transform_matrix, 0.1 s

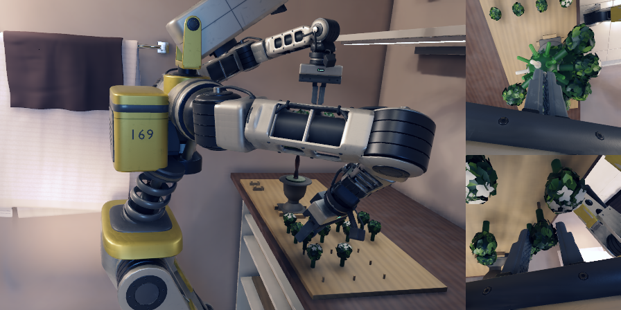R 315 -123 847, -21 54 -82, -93 -36 1, 34. L 427 75 1122, 0 0 -100, -86 52 0, 4. Base. Camera -163 -886 1255, 33 91 -25, 94 -33 6
right matrix: 0.290 -0.934 -0.210 0.315 -0.765 -0.358 0.535 -0.123 -0.575 0.005 -0.818 0.847; gripper: 0.034
left matrix: -0.517 -0.856 0.003 0.427 -0.856 0.517 -0.002 0.075 0.000 -0.003 -1.000 1.122; gripper: 0.004
base: 0.000 0.000 0.000

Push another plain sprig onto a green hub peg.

right matrix: 0.315 -0.930 -0.189 0.317 -0.741 -0.365 0.564 -0.120 -0.593 -0.038 -0.804 0.887; gripper: 0.032
left matrix: -0.517 -0.856 0.003 0.426 -0.856 0.517 -0.002 0.075 0.000 -0.003 -1.000 1.122; gripper: 0.000
